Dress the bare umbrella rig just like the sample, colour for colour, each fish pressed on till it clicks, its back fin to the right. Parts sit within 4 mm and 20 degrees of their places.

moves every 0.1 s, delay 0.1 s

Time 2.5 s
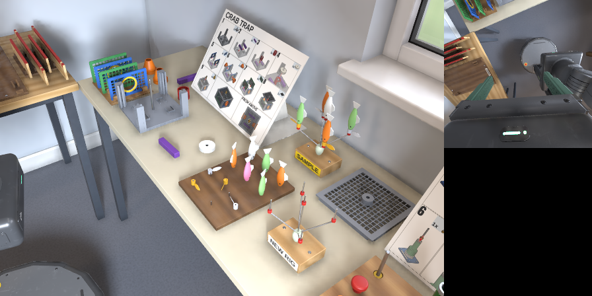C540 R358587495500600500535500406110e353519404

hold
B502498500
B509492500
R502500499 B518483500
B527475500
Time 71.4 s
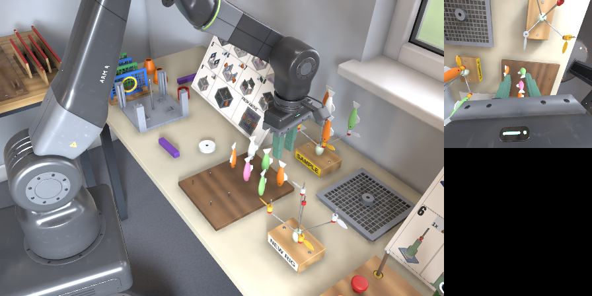C540 R537655433500600500430500429031e469536414

R506520525500493500500
R504529515
R502534506
R500535501
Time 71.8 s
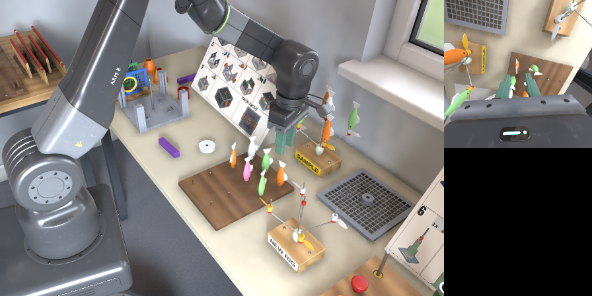C540 R539662443499600499438499421031e475542422

R499534499
R499531499
R500526498
R500521498
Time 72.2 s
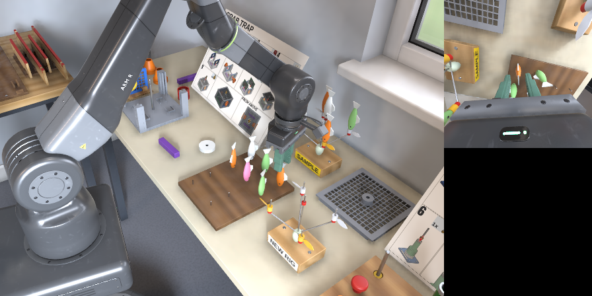C540 R540678444499600500438499422031e482549427

R500515499
R499509500
hold
hold
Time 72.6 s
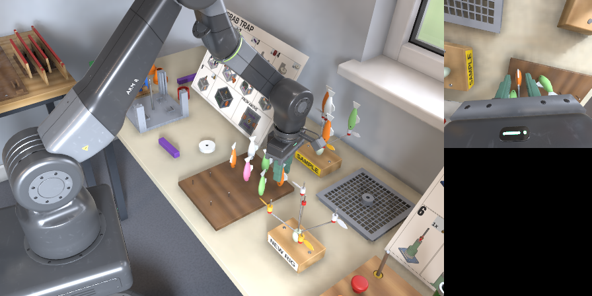C540 R540686444500600500438499422031e486554429

hold
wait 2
R499501499
R499502499500501500500
R499504499500502500500
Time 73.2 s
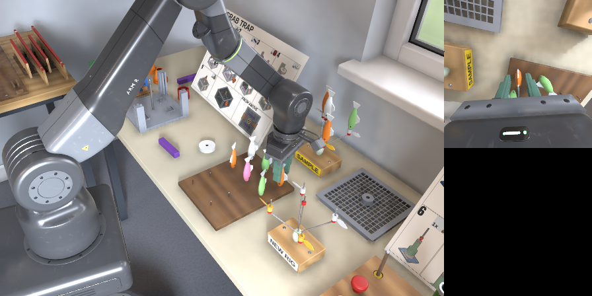C540 R540686444500600500438500422031e486554429

R499505500501502499500
R499506499500503500500
R499505499500503500500
R499504499
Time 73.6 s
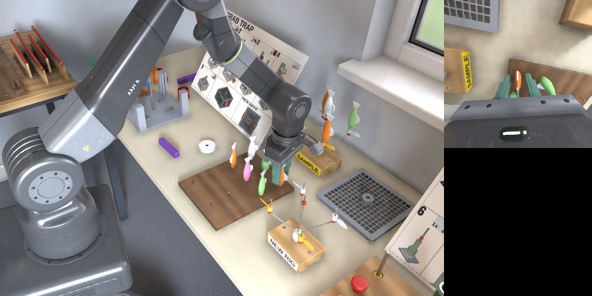C540 R540688444500600500435500424031e487555429

R499503499500501500500
hold
hold
hold
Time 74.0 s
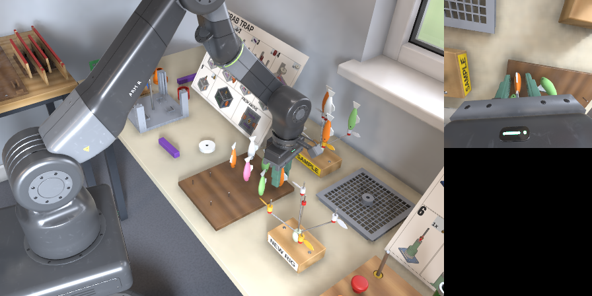C540 R540690444500600500434500425031e488556430

R499499500500500500469
hold
hold
hold
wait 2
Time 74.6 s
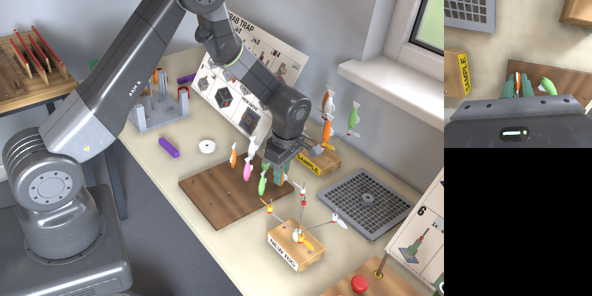C540 R540690444500600500434499425013e487556430

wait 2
R500497499
R500495499
R499493499
R499492499
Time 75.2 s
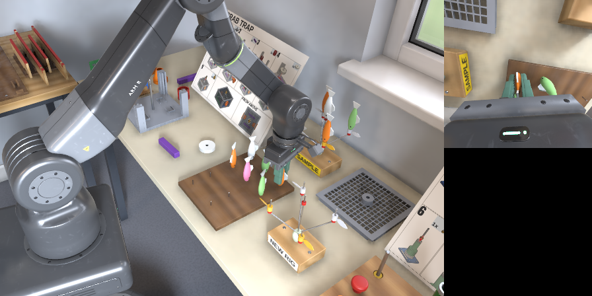C540 R540689444500600500434500425012e487555430

R499490500
R500488500
R500486500
R499486499
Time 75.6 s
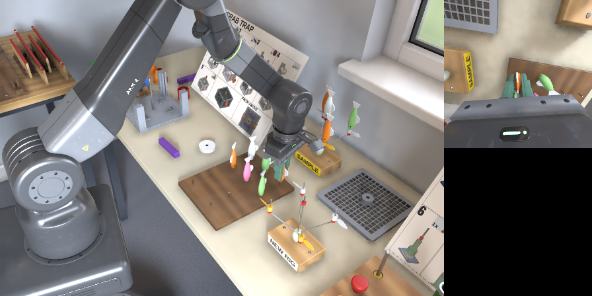C540 R540685444500600500434500425012e485553428

R499488499
R500488499
R500485499
R500479499
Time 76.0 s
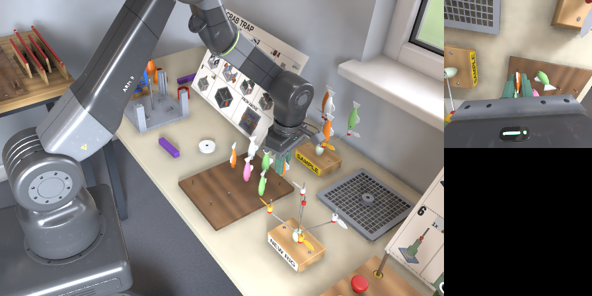C540 R540680444500600500434500425012e483550427

R500472499
R499466499
R498463499
R498462500
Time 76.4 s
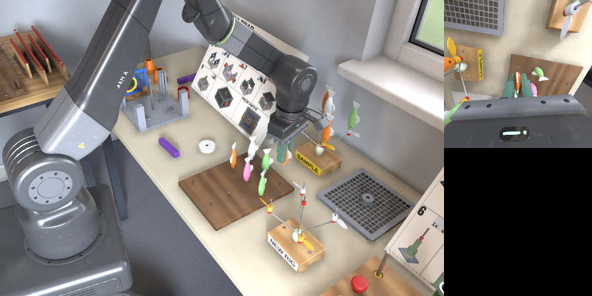C540 R540668444500600500434500425012e478544423

R499461499
R500462495
R500468484500502500500
R500476473500505500500
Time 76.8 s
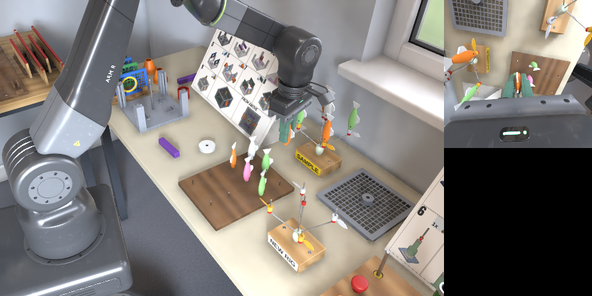C540 R540652443500600500434500425012e470538418

R499484465500506500500
R498490462500506500500
R498493461500505500500
R499494461500505500500
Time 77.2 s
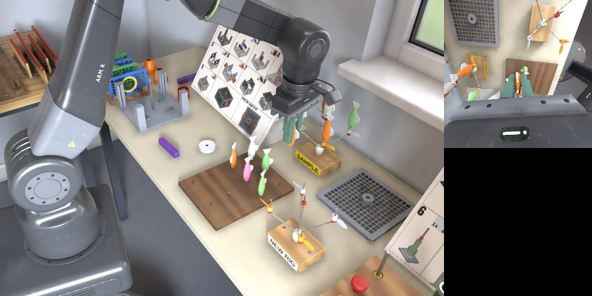C540 R540644429500600500428500431012e466533410

R500495461500506500500
R500496461499506500500
R500498461499506500500
R500499461499505500500
